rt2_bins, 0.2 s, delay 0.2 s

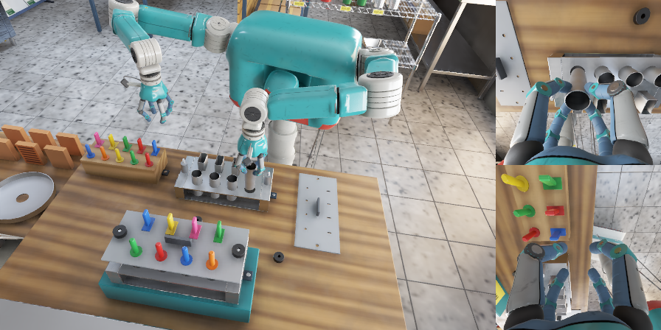R 369 -342 185, 0 0 -100, -84 54 0, 46, tips 0 -30 123, 30 0 123, 0 30 123, -30 0 123. L 438 11 154, 0 1 -100, 85 -53 0, 27, tips 0 20 121, 21 0 122, 0 -20 121, -18 0 121. Camera 1059 209 810, -67 -23 -70, -36 93 5

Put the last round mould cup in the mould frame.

0 128 128 128 128 128 128 161 128 128 128 128 128 128 128 128 128 128 128 128 128 129 124 128 128 128 232 128 128 128 128 128 128 128 128 128 127 128 129
